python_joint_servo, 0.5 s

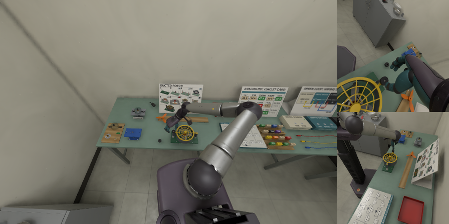R joints 54 81 61 101 137 -49 94, 444 34 150, 0 -1 -100, -23 97 -1, 45, tips 15 17 124, 23 76 125, 6 77 125, -10 40 66, -22 39 59. Torso joints 883. Base. Head -10 52. Camera 16 139 942, 61 -11 -79, -17 -99 0
arm.servo_j([0.941, 1.412, 1.065, 1.762, 2.399, -0.850, 1.644])
arm.gripper.move(0.045)
arm.move_thumb(0.015, 0.017, 0.124)
arm.move_index(0.023, 0.076, 0.125)
arm.move_middle(0.006, 0.077, 0.125)
arm.move_ring(-0.010, 0.040, 0.066)
arm.move_little(-0.022, 0.039, 0.059)
torso.move(0.883)
base.move(0.000, 0.000, 0.000)
head.move(-0.173, 0.907)

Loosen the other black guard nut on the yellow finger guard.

arm.servo_j([1.023, 1.373, 1.004, 1.849, 2.401, -0.616, 1.840])
arm.move_middle(0.006, 0.078, 0.125)
arm.move_little(-0.021, 0.040, 0.059)
head.move(-0.171, 0.905)
